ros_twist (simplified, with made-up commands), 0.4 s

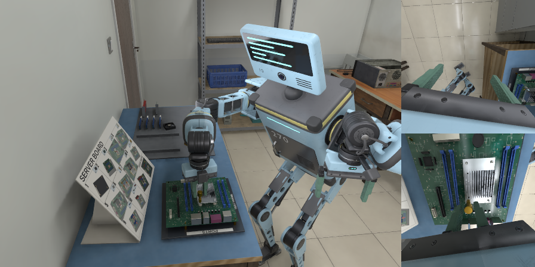R 609 17 95, 0 0 -100, -95 32 0, 27. L 380 379 225, -1 0 -100, 71 -71 -1, 110. Base. Camera 1043 647 751, -50 -72 -48, -82 58 -1

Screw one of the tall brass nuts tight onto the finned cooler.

right_twist: {linear: {x: 0.001, y: -0.001, z: 0.000}, angular: {x: 0.00, y: 0.00, z: 1.52}}
right_gripper: {position: 0.027}
left_twist: {linear: {x: 0.000, y: 0.000, z: 0.000}, angular: {x: 0.00, y: 0.00, z: 0.00}}
left_gripper: {position: 0.110}
cmd_vel: {linear: {x: 0.000, y: 0.000}, angular: {z: 0.000}}
